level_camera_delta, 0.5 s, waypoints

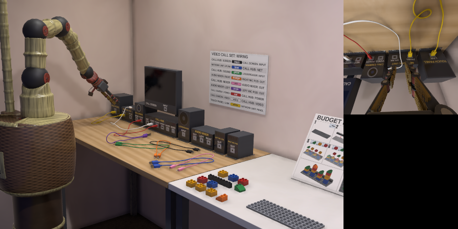R -359 502 2693, 56 71 42, -59 0 81, 28. Base. Camera 1451, 0 21 98, 100 0 0

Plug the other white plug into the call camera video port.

R508466507472517544503 B500500500
